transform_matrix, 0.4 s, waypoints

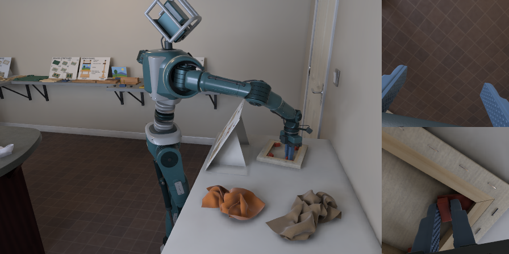R 529 -317 24, 0 0 -100, 2 -100 0, 15. L 180 694 112, -1 0 -100, 0 100 0, 94. Base. Camera -227 -1376 649, 23 91 -35, 97 -26 -3
right matrix: 1.000 0.018 -0.004 0.529 0.018 -1.000 -0.004 -0.317 -0.004 0.004 -1.000 0.024; gripper: 0.015
left matrix: -1.000 -0.001 -0.013 0.180 -0.001 1.000 0.003 0.694 0.013 0.003 -1.000 0.112; gripper: 0.094
base: 0.000 0.000 0.000

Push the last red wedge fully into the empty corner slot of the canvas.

right matrix: 1.000 0.014 -0.003 0.529 0.014 -1.000 -0.002 -0.317 -0.003 0.002 -1.000 0.028; gripper: 0.019
left matrix: -1.000 0.000 -0.002 0.180 0.000 1.000 0.005 0.694 0.002 0.005 -1.000 0.111
